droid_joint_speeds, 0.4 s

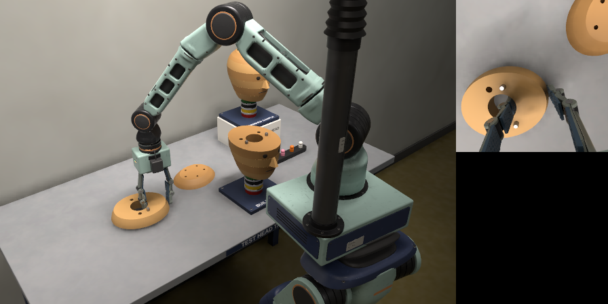R joints -34 47 9 97 -11 37 51, 423 339 33, -1 -1 -100, -3 -100 1, 64. Torso joints 341. Base. Camera -661 691 851, 76 -42 -50, -49 -87 -1

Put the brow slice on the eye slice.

[0.34, -0.50, 0.25, 0.28, -0.07, 0.24, -0.73, 0.62, 0.000, 0.000, 0.000, 0.000]
